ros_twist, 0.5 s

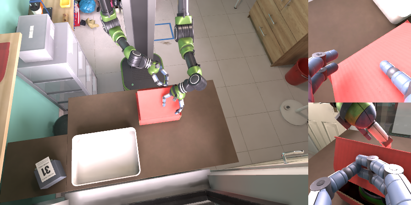R 584 70 214, 82 44 -37, 47 -88 0, 0, tips 0 -6 144, 12 3 146, -12 2 144. L 724 78 177, 43 -34 -84, -62 -78 0, 68, tips 0 42 145, 12 -43 147, -12 -43 146. Base. Camera 1071 -113 1171, -37 9 -93, 17 99 3

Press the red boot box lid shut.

right_twist: {linear: {x: -0.016, y: -0.005, z: -0.078}, angular: {x: 0.16, y: -0.29, z: 0.02}}
right_gripper: {position: 0.000}
right_thumb: {thumb_x: 0.000, thumb_y: 0.000, thumb_z: 0.000}
right_index: {index_x: 0.000, index_y: 0.000, index_z: 0.000}
right_middle: {middle_x: 0.000, middle_y: 0.000, middle_z: 0.000}
left_twist: {linear: {x: -0.023, y: 0.000, z: -0.024}, angular: {x: 0.03, y: -0.02, z: -0.06}}
left_gripper: {position: 0.072}
left_thumb: {thumb_x: 0.000, thumb_y: 0.003, thumb_z: 0.000}
left_index: {index_x: 0.000, index_y: 0.000, index_z: 0.000}
left_middle: {middle_x: 0.000, middle_y: 0.000, middle_z: 0.000}
cmd_vel: {linear: {x: 0.000, y: 0.000}, angular: {z: 0.000}}
